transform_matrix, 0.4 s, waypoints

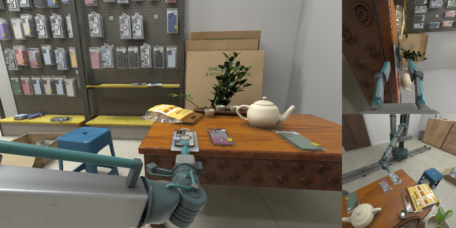R 670 -677 411, 100 1 0, 0 0 100, 44. Base. Camera 149 -679 679, 96 9 -26, 9 -100 -1
matrix: -0.010 0.000 1.000 0.670 1.000 -0.004 0.010 -0.677 0.004 1.000 0.000 0.411; gripper: 0.044
base: 0.000 0.000 0.000

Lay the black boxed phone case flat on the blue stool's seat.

matrix: -0.010 0.002 1.000 0.684 1.000 -0.005 0.010 -0.676 0.006 1.000 -0.002 0.409
